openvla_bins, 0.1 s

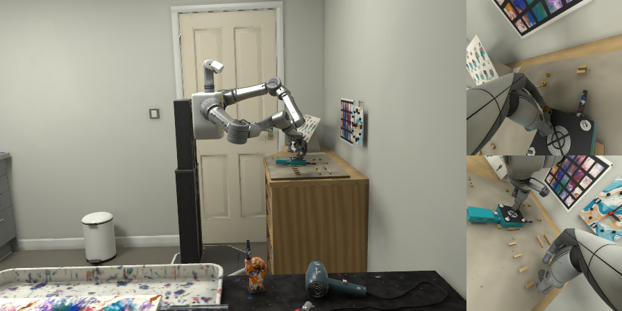R 349 -19 2268, 4 98 18, 83 -14 54, 6, tips 17 35 122, 18 67 124, 7 47 80, -10 44 71. L 444 6 2565, 5 98 19, -71 17 -69, 2, tips 18 -38 122, 19 -64 124, 7 -49 68, -11 -46 60. Base. Camera 1437, -4 -98 -18

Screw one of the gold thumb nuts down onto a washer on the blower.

128 128 128 128 128 128 15 128 128 128 128 128 128 128 128 128 128 128 128 128 128 128 130 169 135 0 128 128 128 128 128 128 128 128 128 128 128 128 128 128 128
